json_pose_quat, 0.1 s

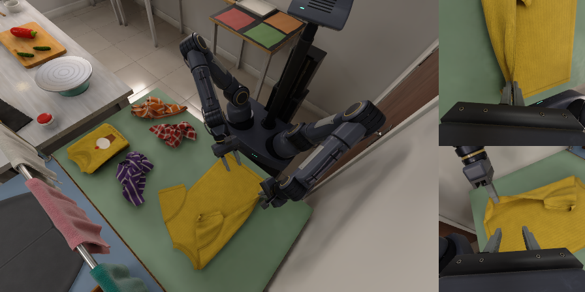R 395 52 934, 17 68 -71, 93 -34 -10, 44. L 391 217 874, -1 -31 -95, -26 -92 30, 2. Base. Camera 770 219 1747, -43 -29 -86, -65 75 7
{"right": {"position": [0.395, 0.052, 0.934], "rotation": [0.256, -0.769, -0.513, -0.283], "gripper": 0.044}, "left": {"position": [0.391, 0.217, 0.874], "rotation": [0.155, 0.979, -0.130, 0.017], "gripper": 0.002}, "base": [0.000, 0.000, 0.000]}

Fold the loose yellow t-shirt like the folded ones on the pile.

{"right": {"position": [0.412, 0.023, 0.941], "rotation": [0.209, -0.814, -0.483, -0.246], "gripper": 0.046}, "left": {"gripper": 0.000}}
